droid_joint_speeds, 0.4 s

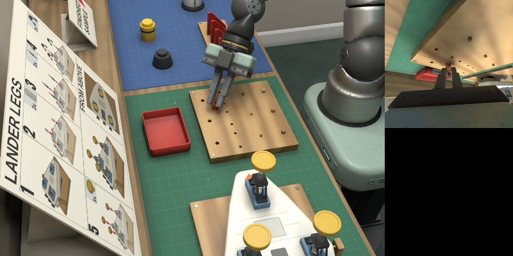R joints 98 37 96 142 -6 17 -54, 413 25 47, 43 51 -74, -76 64 0, 13. Torso joints 373. Camera 641 798 796, -15 -67 -72, -98 21 1

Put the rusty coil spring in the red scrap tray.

[0.09, -0.06, 0.20, -0.13, 0.07, 0.16, 0.09, 1.00, 0.000]
